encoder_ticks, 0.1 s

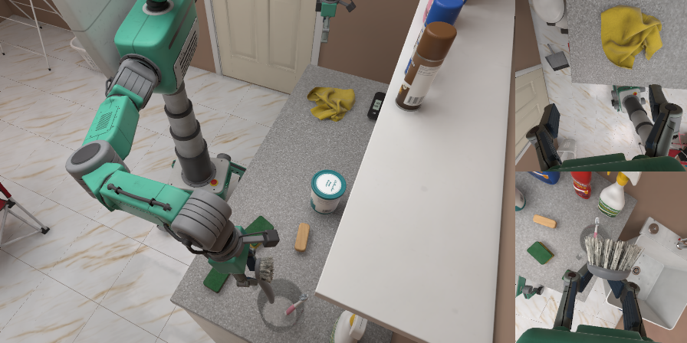R joints 142 73 54 58 -83 -90 -20, 478 -785 351, 34 -5 -94, 0 -100 6, 18. L joints 139 -5 4 78 1 -61 6, 593 218 258, 0 0 -100, 0 -100 0, 116. Torso joints 415. Base. Camera 543 -991 1029, -11 56 -82, 99 16 -3
3668,2884,2660,2703,1103,1028,1823,18,3632,1994,2098,2932,2058,1352,2116,116,415,0,0,2048

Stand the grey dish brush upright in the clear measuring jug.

3668,2882,2660,2701,1104,1027,1823,0,3632,1995,2098,2932,2058,1352,2116,116,415,0,0,2048
